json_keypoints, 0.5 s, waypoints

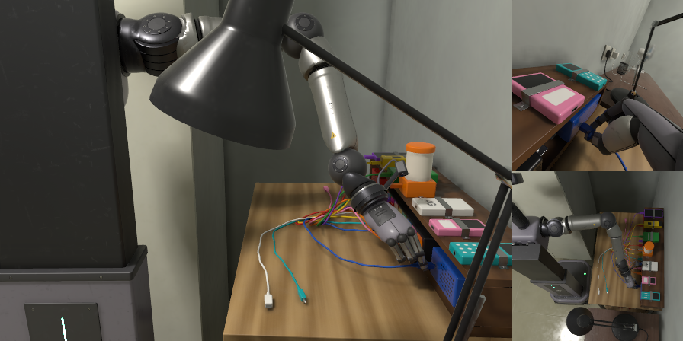R -173 -615 50, -8 -53 -85, -100 -1 10, 0, tips 13 31 103, 13 50 105, 6 38 53, -8 36 47. Base. Camera -808 -349 392, 96 1 -28, 0 -100 -1
{"arm": {"points": [-162.9, -551.6, 151.1, -162.7, -614.8, 48.6, -182.6, -614.9, 50.6], "thumb": [13.4, 31.4, 103.2], "index": [13.1, 49.9, 105.5], "middle": [5.6, 37.9, 52.9], "ring": [-8.2, 36.0, 47.1]}, "base": [0.0, 0.0, 0.000]}

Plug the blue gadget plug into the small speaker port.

{"arm": {"points": [-148.9, -558.1, 150.9, -159.9, -620.6, 48.5, -179.4, -621.0, 52.8], "thumb": [19.2, 63.7, 83.5], "index": [21.0, 14.4, 82.5], "ring": [-8.2, 36.0, 47.0]}, "base": [0.0, 0.1, 0.000]}
